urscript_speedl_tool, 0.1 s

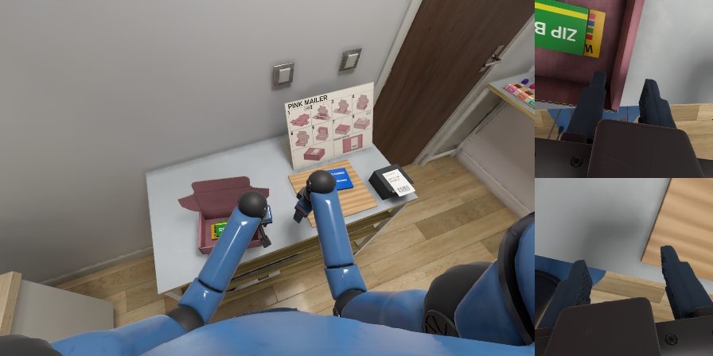R 133 774 384, -7 99 10, 70 -3 71, 68. L -33 773 337, 2 98 19, 98 -5 17, 35. Base. Head -8 56. Camera 887, 0 83 56, 100 0 0

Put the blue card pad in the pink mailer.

speedl(in_tool([-0.116, 0.227, -0.007, 0.02, 0.15, 1.28]), a=5) # right
rq_move(71) # right
speedl(in_tool([0.022, 0.136, 0.019, 0.00, 0.00, 0.00]), a=5) # left
rq_move(161) # left
set_base([0.000, 0.000, 0.00])
set_head([0.00, 0.00])
